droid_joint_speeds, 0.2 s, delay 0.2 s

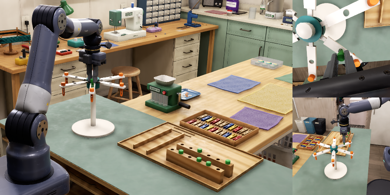R joints -22 32 67 0 81 12, 518 188 277, 0 0 -100, 19 -98 0, 17. Torso joints 581. Base. Camera -689 -1161 869, 71 61 -35, 66 -75 4

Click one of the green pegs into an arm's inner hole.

[0.00, 0.04, 0.11, 0.00, -0.15, 0.00, 0.93, 0.000, 0.000, 0.000, 0.00]
